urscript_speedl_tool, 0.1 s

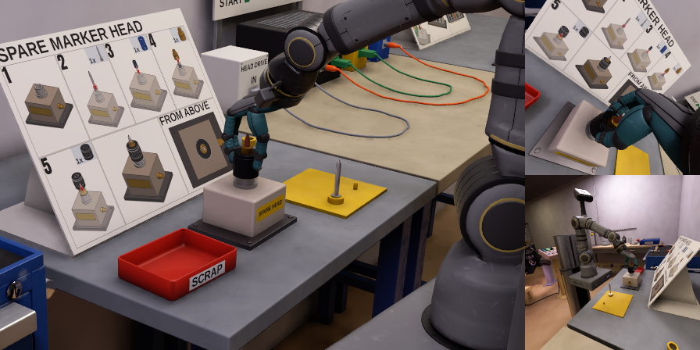R -2 429 1194, 0 100 0, -69 0 72, 30, tips 13 16 104, 20 59 106, 5 58 105. Base. Camera 536, 2 36 93, 100 -5 0

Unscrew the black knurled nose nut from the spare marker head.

speedl(in_tool([0.005, -0.004, -0.002, -0.03, 0.02, -1.46]), a=5)
rq_move(207)
set_thumb([0.000, 0.000, 0.000])
set_index([0.000, 0.000, 0.000])
set_middle([0.000, 0.000, 0.000])
set_base([0.000, 0.000, 0.00])
